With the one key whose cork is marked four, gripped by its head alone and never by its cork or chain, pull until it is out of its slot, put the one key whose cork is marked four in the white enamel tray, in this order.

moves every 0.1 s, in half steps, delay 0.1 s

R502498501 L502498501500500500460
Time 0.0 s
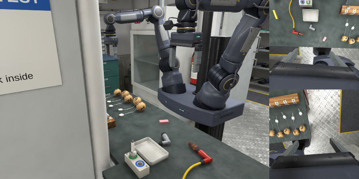C519 R459542545500600500452500587110e534477568 L542534412500600500451500587110e617477434

L493502503500500500460
L479508505500500500460
L456518512
L430526518500498500460
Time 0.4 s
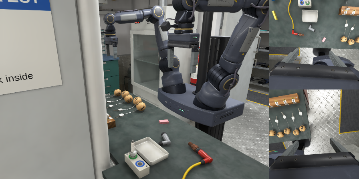C519 R459542545500600500452500587110e534477567 L539536413500600500451500587099e615476433

L411534522500498500460
L401540525499498502466
L403542526
L403542526
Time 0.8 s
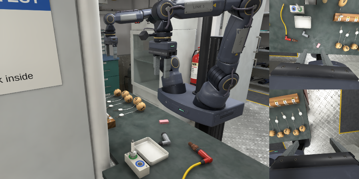C519 R459542545500600500451500587110e534477567 L520543417501600500450500587044e599477430

L400544524502498501500
L402544524
L402548524499498502500
L405550523499498502500
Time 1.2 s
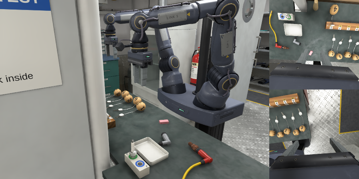C519 R459542545500600500451500587110e534477568 L499553422501600500449500586044e579482429

L405554523
L409556521501498503500
L413562521
L417568519499498502500
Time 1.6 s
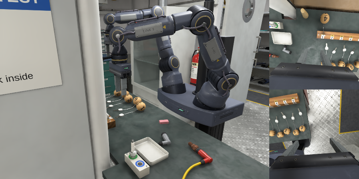C519 R459542545500600500451500587110e534477568 L479564427500600500448500585044e559491431

L428572517
L446570512499498502500
L468558508
L486542503
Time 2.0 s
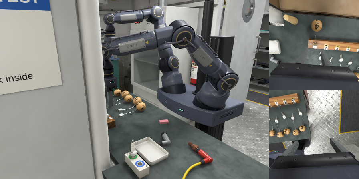C519 R459542545500600500451500587110e534477568 L466579431501600500447501585044e543504434

L498522499
hold
hold
L501498498
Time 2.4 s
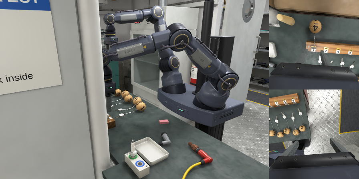C519 R459542545500600500451500587110e534477568 L465583431500600500447500585044e541507434

hold
hold
L503510499
L504528498503498499500
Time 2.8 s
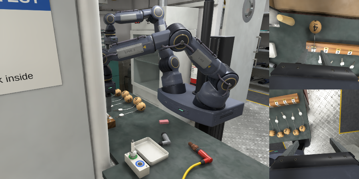C519 R459542545500600500452500587110e534477568 L464584431500600500447500585044e541507434

L505540496
L505540496
L503534499
L503524499
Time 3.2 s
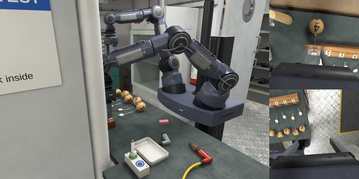C519 R459542545500600500451500587110e534477568 L465592430501600501446500584044e540509433

L503512499
hold
hold
L502498501500500500460
L502498501500500500460
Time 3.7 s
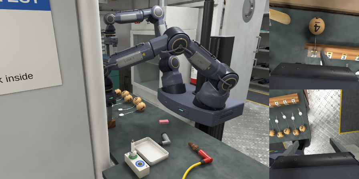C519 R459542545500600500451500587110e534477568 L465594430500600501446500584044e539510433

L503498499500500500460
hold
hold
L503498499499500502472
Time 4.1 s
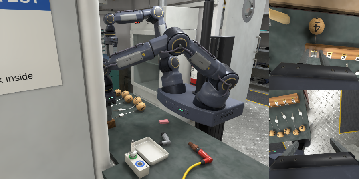C519 R459542545500600500451500587110e534477568 L465594430501600501446500584028e539510433

hold
hold
hold
hold
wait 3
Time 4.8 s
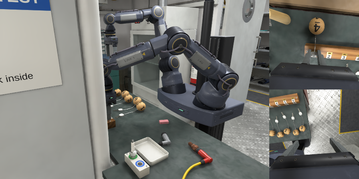C519 R459542545500600500451500587110e534477568 L465594430500600500446500584021e539510433

hold
hold
L504498501
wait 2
L503488499
L503478499
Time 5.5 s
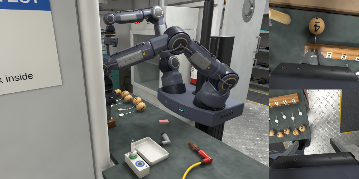C519 R459542545500600500451500587110e534477568 L465594430500600500446500584021e539510433

L503468499
L503466499
L503468499
L503474499
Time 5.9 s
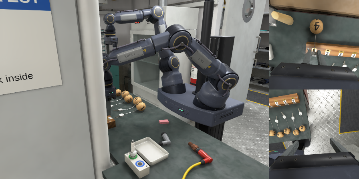C519 R459542545500600500451500587110e534477568 L465588430500600500446500584021e540508434

hold
hold
hold
L503498499
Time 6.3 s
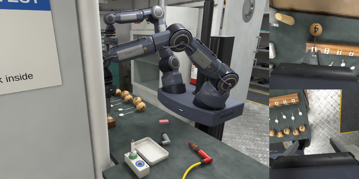C519 R459542545500600500451500587110e534477568 L465585430500600500446500584021e541507434

hold
L493496493499500502500
L475496481497502505500
L453482466493502510500
L430456453490500515500
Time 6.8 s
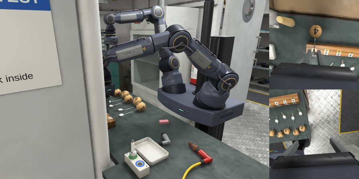C519 R459542545500600500451500587110e534477568 L462585429499600499447500585021e539509434

L426430453489500517500
L437416460489500517500
L460414471490500515500
L487430484492498512500
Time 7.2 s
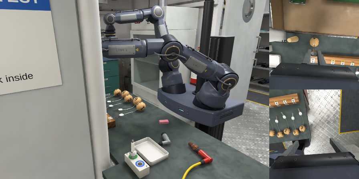C519 R459542545500600500452500587110e534477568 L448573420488599493447500585021e532519437

L510454492496496507500
L530476491499492502500
L551490486502486497500
L571496477505478496500
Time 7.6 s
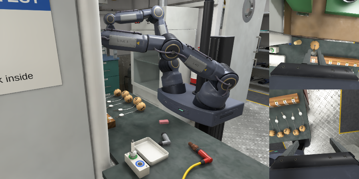C519 R459542545500600500451500587110e534477568 L448563417484598488444501583021e534515437

L587498471505474496500
L603496461506468494500
L613496450507464493500
L618498439508460491500
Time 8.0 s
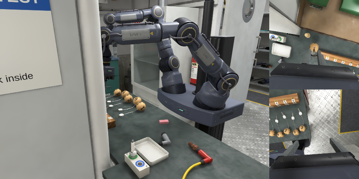C519 R459542545500600500452500587110e534477568 L464562411489599489430500572021e548500432

L616498435507460493500
L614498427509460494500
L609498424509462494500
L600500423509462494500
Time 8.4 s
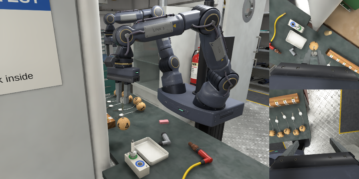C519 R459542545500600500451500587110e534477568 L488562397496600492413500549021e564490426

L588502426508466496500
L574506432507470497500
L558516445506478499500
L541530460503484499500
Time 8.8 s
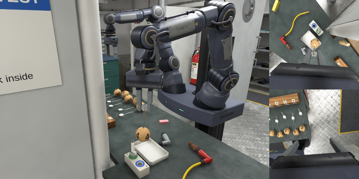C519 R459542545500600500452500587110e534477568 L506563382500600498403500526021e573488421

L528542473503488499500
L514548486
L502550504497498501500
L486550532489500502500
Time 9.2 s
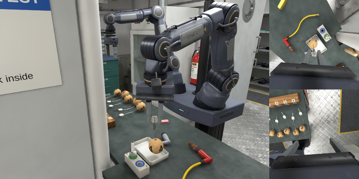C519 R459542545500600500451500587110e534477568 L512571375500600500401500517021e574489417

L474552550478500504500e486492524
L467550553469500506500
L471552540465500505500
L483552522462500506500
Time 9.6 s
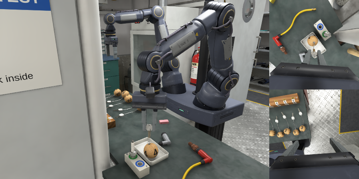C519 R459542545500600500451500587110e534477568 L507582383498599487401500517021e571488422

L493550507462500506500
L498540499464500507500
L499530497467502507500
L501518498477502506500
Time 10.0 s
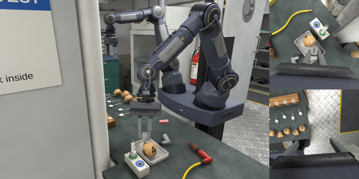C519 R459542545500600500451500587110e534477568 L504593386494592461401501517021e563488432

L501506498486500503500
hold
hold
hold
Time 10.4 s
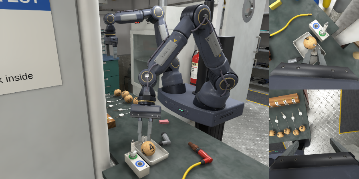C519 R459542545500600500451500587110e534477568 L504595386492587451402500517021e558488439

hold
L503498499500500500515
hold
hold
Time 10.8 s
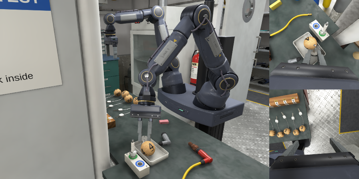C519 R459542545500600500452500587110e534477568 L504595385492587451401500517021e558488439

hold
L502494504
L503482509
L504462515
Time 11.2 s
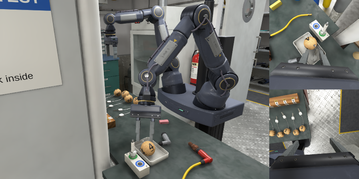C519 R459542545500600500451500587110e534477568 L504595386492587451401501517036e559488439

L507434519
L505416521500500500540
L504414515500500500540
L503430509500500500540
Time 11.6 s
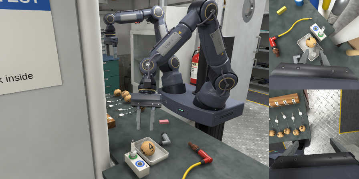C519 R459542545500600500451500587110e534477568 L505583389492587451401500517036e567483441

L502450504500500500540
L502472501500500500540
L503488499500500500540
L503496499500500500534
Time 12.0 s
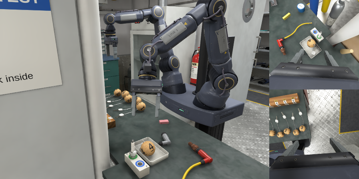C519 R459542545500600500452500587110e534477568 L505572390491587451402500518076e573480441

hold
hold
hold
hold
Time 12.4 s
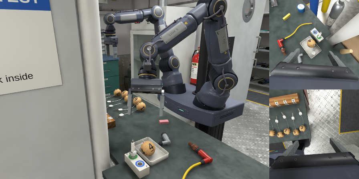C519 R459542545500600500451500587110e534477568 L505571390492587451402500518108e574480441

hold
hold
hold
hold
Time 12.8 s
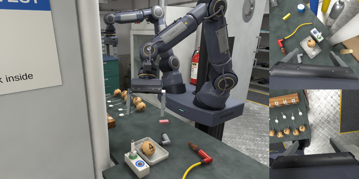C519 R459542545500600500451500587110e534477568 L505571390492587451402500518110e574480441

hold
hold
hold
hold
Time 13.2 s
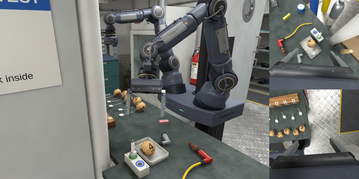C519 R459542545500600500451500587110e534477568 L505572390492587451402500518110e574480441

done
